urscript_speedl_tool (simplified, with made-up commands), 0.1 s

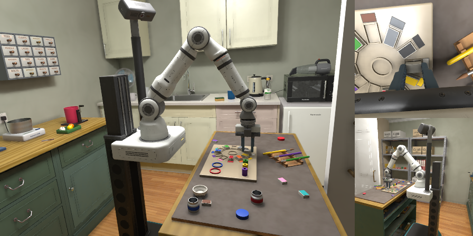R 312 434 1032, -1 100 -1, 95 0 -31, 30. Base. Camera 486, -2 24 97, 100 7 0

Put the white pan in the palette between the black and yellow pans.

speedl(in_tool([-0.002, 0.000, 0.010, 0.00, 0.00, 0.00]), a=5)
rq_move(192)
set_base([0.000, 0.000, 0.00])
